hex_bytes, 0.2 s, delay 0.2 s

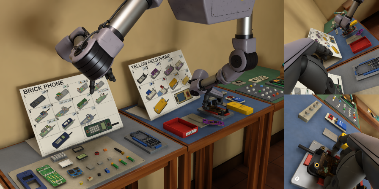R 348 750 1696, 1 100 0, 85 0 53, 30, tips 15 16 108, 24 77 110, 5 44 74, -11 40 66, -27 38 60. L -176 474 1341, 14 98 11, -64 17 -75, 96, tips 15 12 123, 26 -105 124, 5 -106 125, -16 -106 122, -40 -102 103. Base. Camera 767, -1 36 93, 100 3 0

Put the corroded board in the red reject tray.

7FB802804800800800C0D7FA8287FF7F57CC7FF800800800800800800800800800800800800800800800000800800800800800800800800800800800800800800800800800800
